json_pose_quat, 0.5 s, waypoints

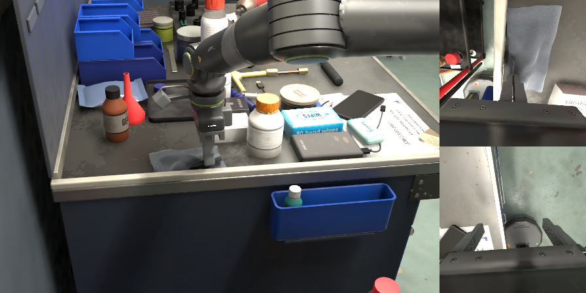R 597 65 992, 0 0 -100, 0 -100 0, 110. L 284 676 926, -1 -3 -100, 100 2 -2, 2. Camera -534 794 1496, 82 -14 -55, -15 -99 3
{"right": {"position": [0.597, 0.065, 0.992], "rotation": [0.001, 1.000, 0.000, -0.001], "gripper": 0.110}, "left": {"position": [0.284, 0.676, 0.926], "rotation": [0.007, 0.700, 0.714, -0.018], "gripper": 0.002}}

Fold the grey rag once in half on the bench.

{"right": {"position": [0.596, 0.066, 0.992], "rotation": [0.002, 1.000, -0.001, -0.002]}, "left": {"position": [0.284, 0.676, 0.915], "rotation": [0.010, 0.700, 0.714, -0.012], "gripper": 0.012}}
